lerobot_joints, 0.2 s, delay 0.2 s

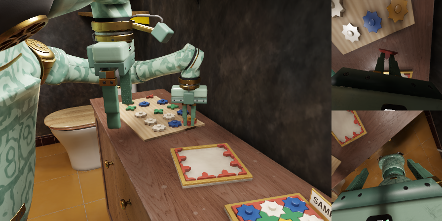R joints 136 13 -89 105 -96 110 -123, 412 3 1000, 0 0 -100, 0 -100 0, 110. L joints 72 54 -44 96 123 -138 -11, 552 367 814, -1 1 -100, 100 -8 -1, 13. Torso joints 167. Base. Camera 515 -450 1169, -5 93 -36, 100 4 -3
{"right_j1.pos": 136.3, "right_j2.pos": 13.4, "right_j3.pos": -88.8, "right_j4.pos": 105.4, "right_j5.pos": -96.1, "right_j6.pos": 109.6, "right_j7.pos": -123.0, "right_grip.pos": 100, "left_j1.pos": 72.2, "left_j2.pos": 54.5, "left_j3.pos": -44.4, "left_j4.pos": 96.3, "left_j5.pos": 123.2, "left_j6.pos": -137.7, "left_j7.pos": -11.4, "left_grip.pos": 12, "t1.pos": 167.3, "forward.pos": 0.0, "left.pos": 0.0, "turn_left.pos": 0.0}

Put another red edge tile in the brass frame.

{"right_j1.pos": 136.4, "right_j2.pos": 13.4, "right_j3.pos": -88.7, "right_j4.pos": 105.3, "right_j5.pos": -96.0, "right_j6.pos": 109.7, "right_j7.pos": -123.0, "right_grip.pos": 100, "left_j1.pos": 79.1, "left_j2.pos": 40.2, "left_j3.pos": -51.2, "left_j4.pos": 87.7, "left_j5.pos": 118.6, "left_j6.pos": -137.5, "left_j7.pos": 4.5, "left_grip.pos": 0, "t1.pos": 166.4, "forward.pos": -0.1, "left.pos": 0.1, "turn_left.pos": 0.0}
